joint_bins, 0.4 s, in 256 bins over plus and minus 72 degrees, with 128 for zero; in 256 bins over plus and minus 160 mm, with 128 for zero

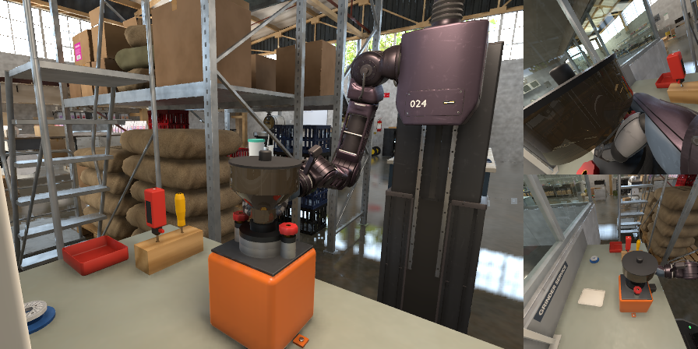R joints -12 14 -3 118 -24 -38 116, 489 -218 243, 85 40 -34, 42 -91 0, 45, tips 11 11 105, 20 69 105, 5 69 105, -8 34 49, -18 33 44. Torso joints 785. Base. Camera 907 103 409, -77 -61 -18, -62 79 0

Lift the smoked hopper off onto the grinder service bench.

130 130 128 135 133 120 125 96 128 128 128 128 128 128 128 128 128 128 128 127 128 129 128 128 128 128 128
